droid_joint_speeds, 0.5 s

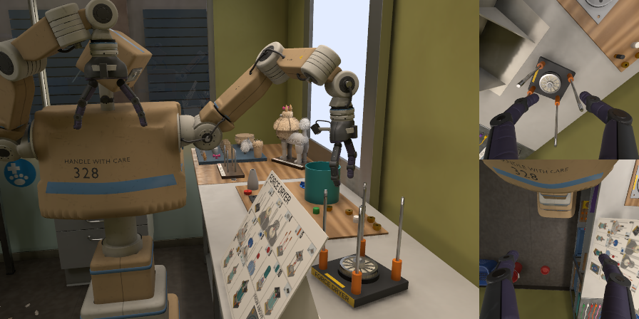R joints 153 -18 -125 47 51 109 -164, 281 45 425, 0 0 -100, 0 100 0, 126, tips 0 -74 146, 0 74 147. L joints -9 137 -6 78 -74 46 43, 310 612 261, 7 5 -100, -69 73 -1, 66, tips 0 41 146, 0 -41 146. Torso joints 432. Base. Camera 1251 188 576, -95 16 -26, 17 99 -2

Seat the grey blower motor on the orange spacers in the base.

[0.00, 0.00, 0.00, -0.01, 0.00, 0.01, 0.00, 0.00, 0.000, 0.000, 0.000, 0.000, 0.000, 0.000, 0.69, 0.05, -0.74, 0.50, 0.01, 0.23, 0.90, 0.48, 0.000, 0.000, 0.000, 0.000, 0.000, 0.000, -0.001, 0.000, 0.000, 0.000]
